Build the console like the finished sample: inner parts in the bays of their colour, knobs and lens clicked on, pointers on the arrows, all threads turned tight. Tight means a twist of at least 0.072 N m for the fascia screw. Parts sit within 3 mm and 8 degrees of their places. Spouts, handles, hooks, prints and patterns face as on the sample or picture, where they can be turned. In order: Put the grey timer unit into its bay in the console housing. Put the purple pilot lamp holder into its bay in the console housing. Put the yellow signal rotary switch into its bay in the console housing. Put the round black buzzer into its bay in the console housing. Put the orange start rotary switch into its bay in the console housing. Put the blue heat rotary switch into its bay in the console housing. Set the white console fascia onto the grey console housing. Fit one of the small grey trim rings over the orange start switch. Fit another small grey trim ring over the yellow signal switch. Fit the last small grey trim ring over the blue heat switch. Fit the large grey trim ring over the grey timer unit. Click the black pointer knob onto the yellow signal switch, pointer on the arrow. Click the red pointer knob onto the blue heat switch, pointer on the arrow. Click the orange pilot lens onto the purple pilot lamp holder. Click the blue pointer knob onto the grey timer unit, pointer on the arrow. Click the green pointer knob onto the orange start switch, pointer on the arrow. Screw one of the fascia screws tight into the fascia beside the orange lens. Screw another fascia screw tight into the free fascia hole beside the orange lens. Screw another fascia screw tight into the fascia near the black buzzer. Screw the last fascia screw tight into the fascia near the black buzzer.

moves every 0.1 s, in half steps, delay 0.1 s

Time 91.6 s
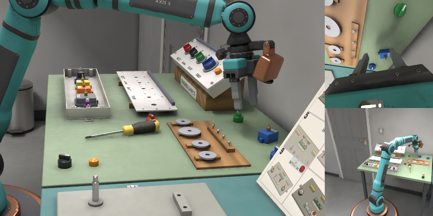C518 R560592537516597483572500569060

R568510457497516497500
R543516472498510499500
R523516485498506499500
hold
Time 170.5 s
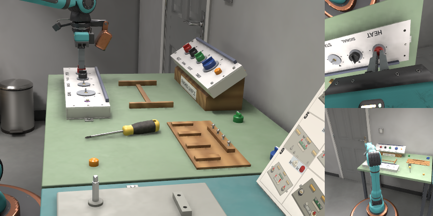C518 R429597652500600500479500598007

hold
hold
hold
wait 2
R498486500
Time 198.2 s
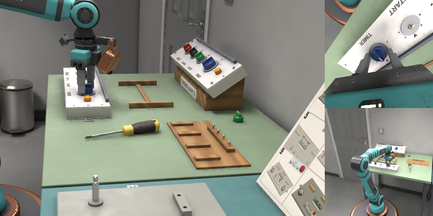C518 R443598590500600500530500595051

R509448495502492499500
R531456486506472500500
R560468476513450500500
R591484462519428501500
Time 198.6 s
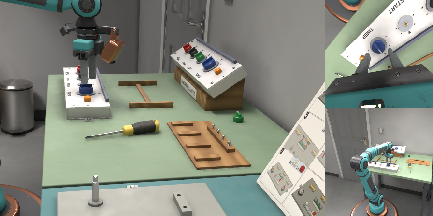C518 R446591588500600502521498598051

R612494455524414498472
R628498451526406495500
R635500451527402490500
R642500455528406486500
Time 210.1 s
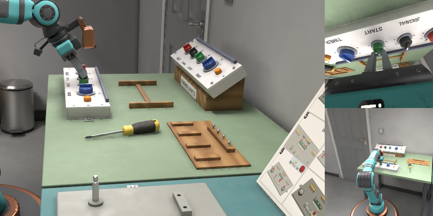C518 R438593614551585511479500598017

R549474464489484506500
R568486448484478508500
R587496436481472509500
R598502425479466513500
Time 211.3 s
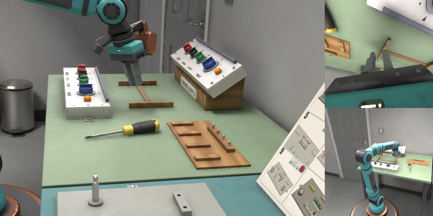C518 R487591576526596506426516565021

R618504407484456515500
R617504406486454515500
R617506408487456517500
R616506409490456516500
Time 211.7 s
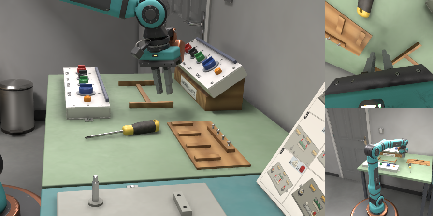C518 R508592560515599504409512541021

R610506414492458516500
R598504421492462515500
R582506434493466512500
R566512449496474509500
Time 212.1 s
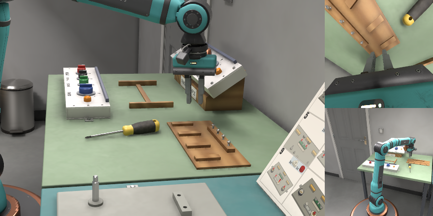C518 R526593546505600502402505519021

R545516463497482506500
R528518477498490504500
R513514489498494502500
hold
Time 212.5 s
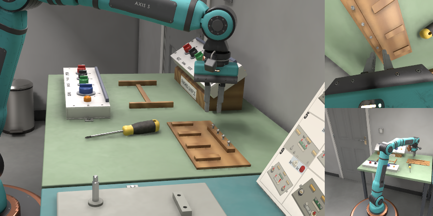C518 R536596539500600500400500506021

hold
hold
R498508502
R498518502
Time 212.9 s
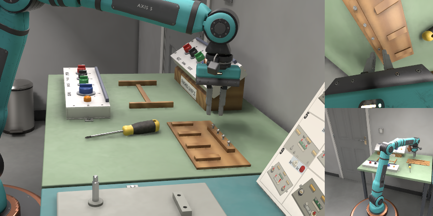C518 R536598538500600500400500504021

R498532502
R498534502
R498530502
R498522500
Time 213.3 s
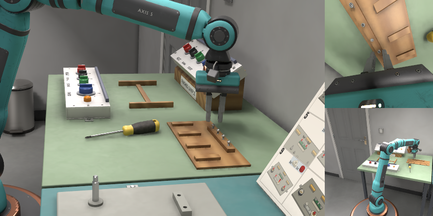C518 R536604538500600500400500505021

R498512500
hold
hold
R498496502500500500479
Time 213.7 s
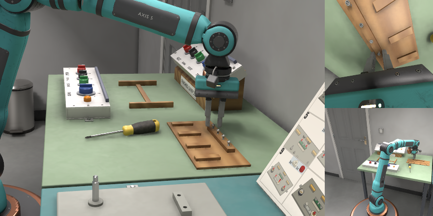C518 R536606538500600500400500505021

hold
hold
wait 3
R498488500
R498478500
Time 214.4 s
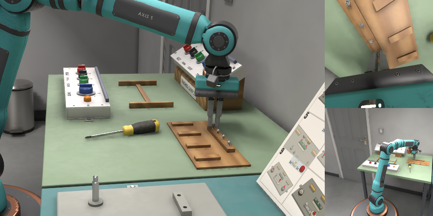C518 R536605538500600500400500505008

R498468500
R496464502
R484460505500494500500
R466460512500486500500
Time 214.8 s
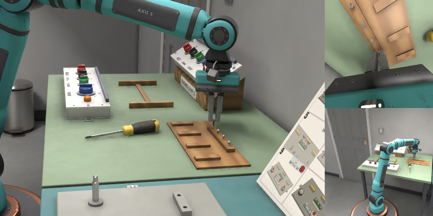C518 R536601538500600500400500504008

R433464521500472500500
R402474531500458500500
R377482540500446500500
R363486545500440500500
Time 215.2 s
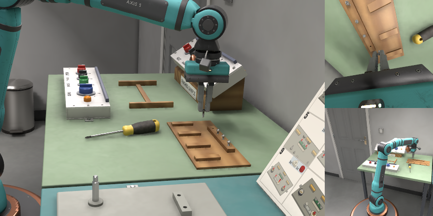C518 R524595542500600500401500486008

R359490547500438500500
R356490546501436502500
R355490546501436503500
R355490546501436503500
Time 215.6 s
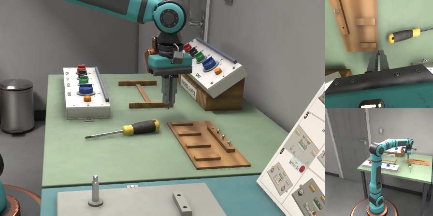C518 R499594550500600500414500450008

R358490546500438500500
R364490545500440500500
R378492540500446500500
R392494534501454502500
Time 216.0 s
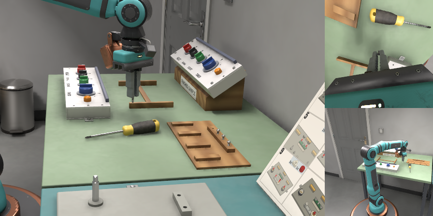C518 R478592557501600500435500424008

R414502527501464502500
R434508522501472502500
R458514514498480501500
R475514508
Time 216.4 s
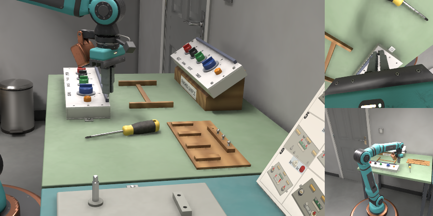C518 R460593563500600500457500410008

R490510502500496500500
hold
hold
hold
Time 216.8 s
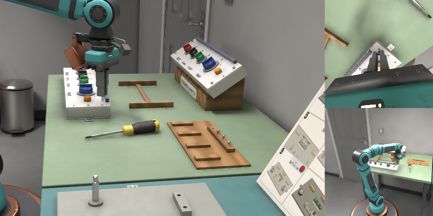C518 R459595563500600500460500408008

R498504501501500497500
R498510501
R496516502501500497500
R497514499
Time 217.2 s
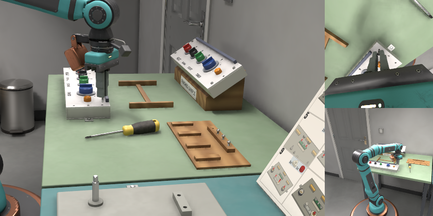C518 R458596564501600501460501408008

R497508499
hold
hold
R498498501
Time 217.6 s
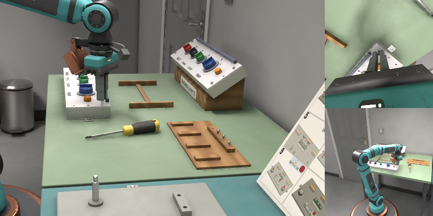C518 R458598563501600501460501408008

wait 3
R498500501
R498504501
R498508501
hold
hold
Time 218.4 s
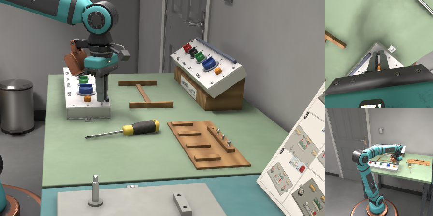C518 R458599564501600501460501408008

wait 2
R498504501
R498508501499500503500
R498512501
R500508500499506503500
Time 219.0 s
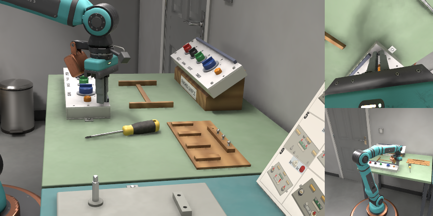C518 R458600564501600500460501408008

R498504501500534500500
R498502501500568500500
R498502501500602500500
R498502501500622500500
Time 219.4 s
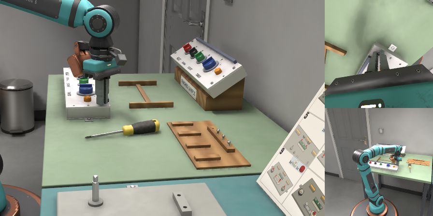C518 R458601563500600500432500426008

R499502501500632500500
R499502502500636500500
R499502502501638498500
R500502502500638498500
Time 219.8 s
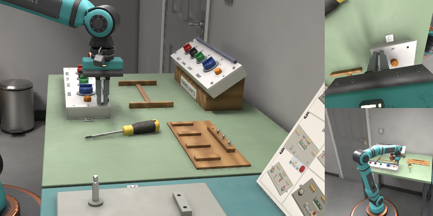C518 R459601564500600500400500498008

R500502500500638498500
R498502500500636500500
R498502501500638500500
R498500501500638500500
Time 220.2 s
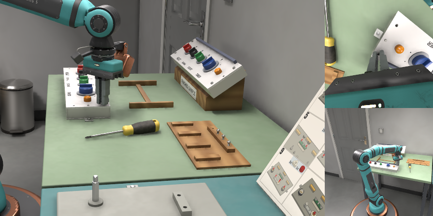C518 R459601564499600500424500565008

R499500501501638499500
R497500501499636497500
R498500499499636497500
R498500500500636500500
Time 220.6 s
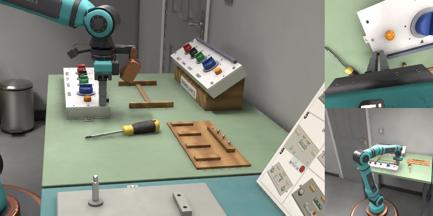C518 R459601563500600500496500600008

R498500500500638500500
R498500501500638500500
R498500501500638500500
R498500501500638500500
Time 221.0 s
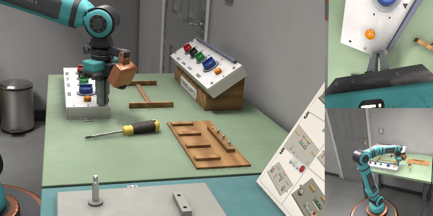C518 R459601563500600500578500563008

R499500502500636500500
R497500501500636500500
R498500501500636500500
R498500502500638500500
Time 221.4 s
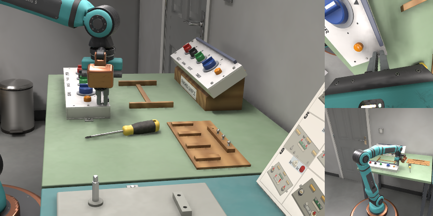C518 R459601563500600500600500496008

R498500500500638500500
R498500501500638500500
R498500501500636500500
R499500501500624500500
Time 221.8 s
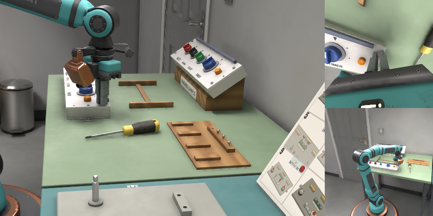C518 R458601563500600500556500417008

R499500502500604500500
R499500502500570500500
hold
hold
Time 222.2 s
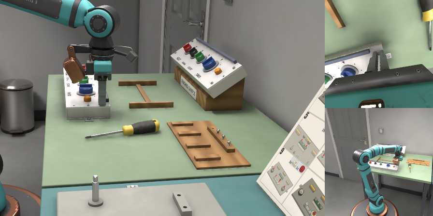C518 R458601563499600500511500401008

hold
R498500500500502498500
hold
hold
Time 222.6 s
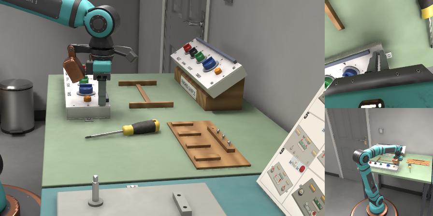C518 R458601563500600500509500400008

R498500500500500500510
hold
R500498500500498500500
R500498502500472500500
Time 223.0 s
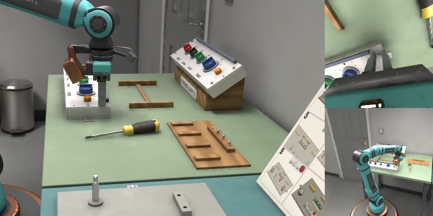C518 R458602563500600500509500400018

R498498502500440500500
R498498502500404500500
R498496500500382500500
R498496499500370500500
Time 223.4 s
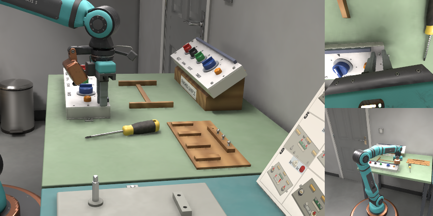C518 R458602563500600500555500416018

R497498501500366500500
R499498501500366500500
R498498501500366500500
R498498501500366500500
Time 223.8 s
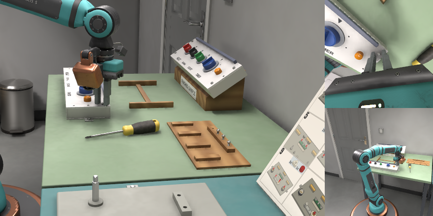C518 R458602564500600500598500482018

R498498500500364500500
R498498500500364500500
R498498500500366500500
R498498499501366498500
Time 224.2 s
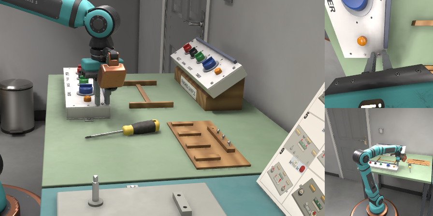C518 R458602564500600500585501552018

R497498500501366498500
R497496500502364499500
R498498501500366500500
R500498500500366500500
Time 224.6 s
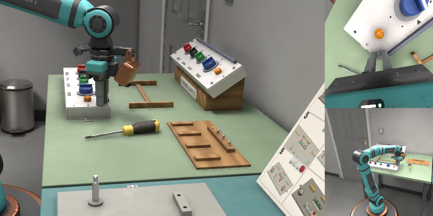C518 R458601563500600500510500599018

R500498500500366500500
R498498500500364500500
R497498501500364500500
R497498501500366500500
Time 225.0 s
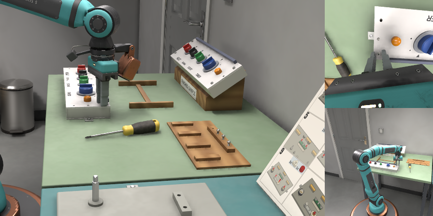C518 R458602564500600500434500575018

R498498499500366500500
R499498498500366500500
R498498501500364500500
R498496500500366500500
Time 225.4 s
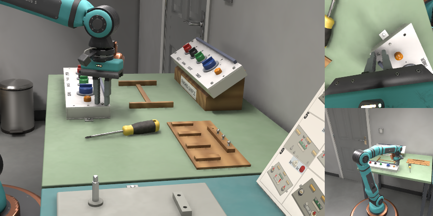C518 R458601563500600500400500503018

R498496500500366500500
R498498500500366500500
R499498502499376502500
R499498502499392502500
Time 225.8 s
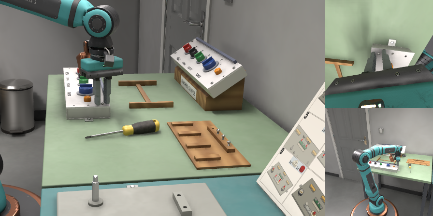C518 R458601563500600500429500430018

R500498500500420500500
R497498500500448500482
R497498499500472500500
hold
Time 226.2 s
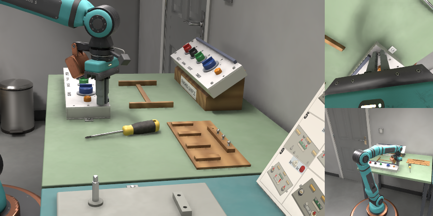C518 R458601563500600500459500409008

hold
hold
R498498501500522500500
R498498501500554500500
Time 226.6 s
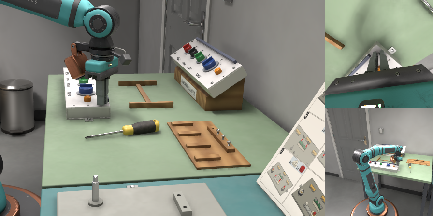C518 R458601563500600500460500408008

R498498501500590500500
R498498501500616500500
R498498501500630500500
R499498501500636500500
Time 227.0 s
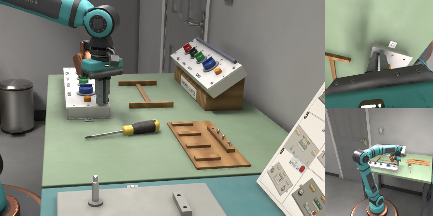C518 R458601563500600500414500450008

R497498501500636500500
R497498501500636500500
R498498502500636500500
R498498500500636500500
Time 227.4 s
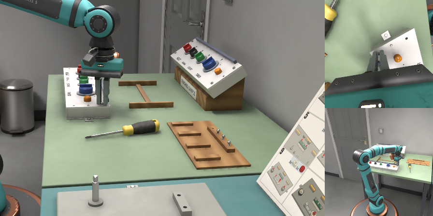C518 R459601563500600500405500530008

R498498501500636500500
R498498501500636500500
R497498500499636498500
R497498500498636499500
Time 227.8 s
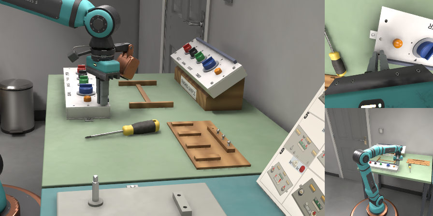C518 R459601563500600500448500586008

R497498501500636500500
R498498501500636500500
R498498502500636500500
R496498501500636500500
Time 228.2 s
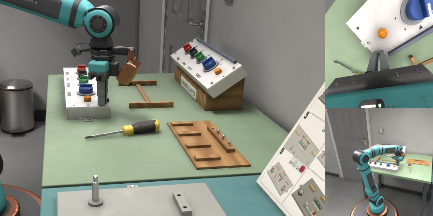C518 R459601563500600500528500596008

R496498502500636500500
R497498502500636500500
R497498503500636500500
R497498501499636502500
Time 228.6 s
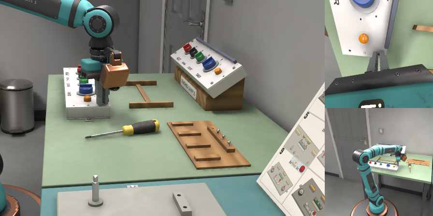C518 R459601563501600500590499544008

R497500501501638503500
R498500502502638502500
R498500502500636500500
R499500502500636500500
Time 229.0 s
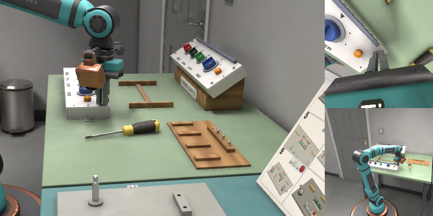C518 R458601563500600500588500453008

R498500501500636500500
R498500501501628502500
R499500502502612501500
R497500501502584501500
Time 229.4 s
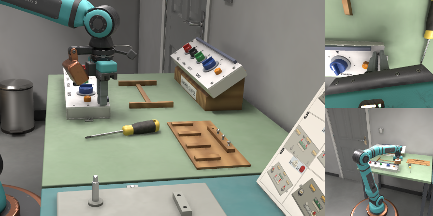C518 R458602563500600500538500407008

R497500501501548498500
hold
R498500502500504500500
hold
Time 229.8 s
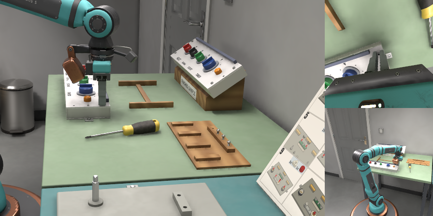C518 R458602563500600500509500400008

hold
R498498502500500500510
R498498502500500500509
hold
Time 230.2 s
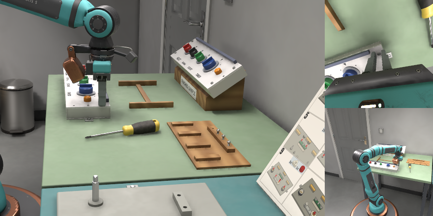C518 R458602564500600500509500400018

hold
R498498500502484500500
R498498500502452500500
R498498500500416500500
